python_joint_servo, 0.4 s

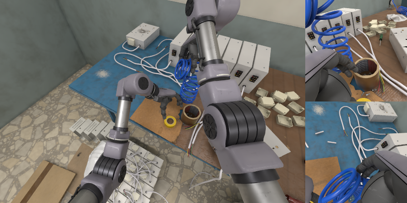R joints 89 -13 29 7 -102 -3, 686 -93 280, -37 -3 -93, 87 35 -36, 70, tips 15 3 124, 24 89 125, 5 88 126, -14 81 122, -35 81 109. L joints 43 -11 76 -148 98 163, 564 -50 127, -29 -32 -90, -74 67 0, 86, tips 15 4 124, 25 -97 126, 5 -97 125, -11 -40 66, -27 -38 60. Torso joints 479. Base. Head 6 54. Camera 232 7 646, 58 6 -81, 10 -99 0
right.servo_j([1.550, -0.232, 0.500, 0.130, -1.782, -0.049])
right.gripper.move(0.070)
right.move_thumb(0.015, 0.003, 0.124)
right.move_index(0.024, 0.089, 0.125)
right.move_middle(0.005, 0.088, 0.126)
right.move_ring(-0.014, 0.081, 0.122)
right.move_little(-0.035, 0.081, 0.109)
left.servo_j([0.744, -0.187, 1.330, -2.585, 1.705, 2.853])
left.gripper.move(0.086)
left.move_thumb(0.015, 0.004, 0.124)
left.move_index(0.025, -0.097, 0.126)
left.move_middle(0.005, -0.097, 0.125)
left.move_ring(-0.011, -0.040, 0.066)
left.move_little(-0.027, -0.038, 0.060)
torso.move(0.479)
base.move(0.000, 0.000, 0.000)
head.move(0.101, 0.948)

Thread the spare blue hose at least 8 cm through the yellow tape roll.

right.servo_j([1.547, -0.232, 0.506, 0.129, -1.786, -0.049])
right.gripper.move(0.050)
right.move_thumb(0.016, 0.021, 0.124)
right.move_index(0.023, 0.080, 0.125)
right.move_middle(0.005, 0.082, 0.125)
right.move_ring(-0.014, 0.080, 0.122)
right.move_little(-0.036, 0.081, 0.109)
left.servo_j([0.744, -0.188, 1.330, -2.586, 1.706, 2.854])
left.move_ring(-0.012, -0.040, 0.066)
base.move(-0.001, -0.003, 0.006)
